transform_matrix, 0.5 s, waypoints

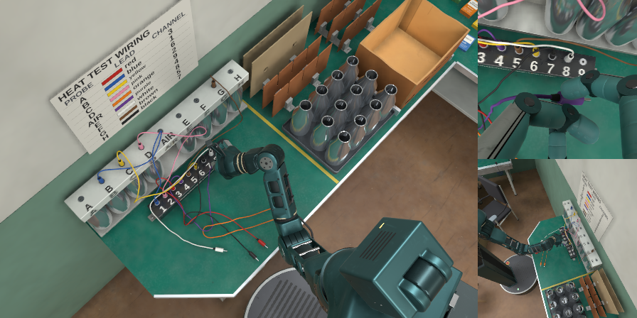R 557 -208 192, 59 -16 -79, -46 -87 -16, 22, tips 0 29 107, 11 7 137, -13 8 136. Base. Camera 204 224 1505, 21 -33 -92, -84 -54 1
matrix: 0.666 -0.458 0.589 0.557 -0.456 -0.875 -0.165 -0.208 0.591 -0.159 -0.791 0.192; gripper: 0.022; thumb: 0.000 0.029 0.107; index: 0.011 0.007 0.137; middle: -0.013 0.008 0.136
base: 0.000 0.000 0.000

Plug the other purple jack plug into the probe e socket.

matrix: 0.437 -0.568 0.697 0.573 -0.710 -0.694 -0.120 -0.213 0.552 -0.443 -0.707 0.239; gripper: 0.007; thumb: 0.000 0.029 0.106; index: 0.001 0.001 0.129; middle: -0.004 0.003 0.128
